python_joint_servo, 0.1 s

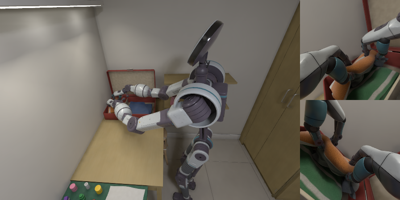R joints 55 13 -15 43 45 -36 -46, 989 -257 111, 40 -4 -92, 81 48 33, 20, tips 20 39 155, 30 76 157, 6 83 154. L joints 59 3 -55 49 9 -30 58, 943 -127 115, 34 -33 -88, -93 2 -37, 14, tips 25 -41 153, 32 -74 156, 6 -76 153. Torso joints 569. Base. Camera -62 822 1056, 39 -73 -56, -90 -44 -6
right.servo_j([0.957, 0.231, -0.256, 0.758, 0.792, -0.634, -0.806])
right.gripper.move(0.020)
right.move_thumb(0.020, 0.039, 0.155)
right.move_index(0.030, 0.076, 0.157)
right.move_middle(0.006, 0.083, 0.154)
left.servo_j([1.027, 0.049, -0.962, 0.853, 0.158, -0.517, 1.012])
left.gripper.move(0.014)
left.move_thumb(0.025, -0.041, 0.153)
left.move_index(0.032, -0.074, 0.156)
left.move_middle(0.006, -0.076, 0.153)
torso.move(0.569)
base.move(0.000, 0.000, 0.000)

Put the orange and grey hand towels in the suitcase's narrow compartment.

right.servo_j([0.946, 0.238, -0.267, 0.791, 0.701, -0.702, -0.681])
right.gripper.move(0.005)
right.move_thumb(0.020, 0.047, 0.153)
right.move_index(0.030, 0.068, 0.155)
right.move_middle(0.006, 0.083, 0.155)
left.servo_j([1.026, 0.054, -0.975, 0.883, 0.222, -0.603, 0.982])
left.gripper.move(0.001)
left.move_thumb(0.024, -0.066, 0.144)
left.move_index(0.029, -0.053, 0.148)
left.move_middle(0.006, -0.069, 0.151)
